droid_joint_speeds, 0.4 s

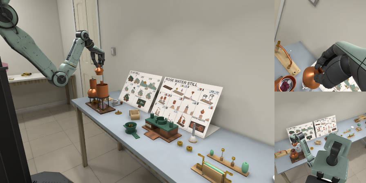R joints -56 28 121 4 -107 -3, 379 493 343, 5 8 -100, 48 87 9, 11, tips 19 41 148, 31 71 150, 8 72 150, -13 52 68. Torso joints 674. Base. Camera 809 -779 486, -9 96 -27, 100 9 -1

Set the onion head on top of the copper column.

[-0.27, -0.23, 0.20, -0.21, 0.05, 0.19, 1.00, 0.000, 0.000, 0.000, 0.000, 0.000, 0.000, 0.000, 0.000, 0.000, 0.000, 0.000, 0.000, 0.000, 0.000, 0.000, 0.000]
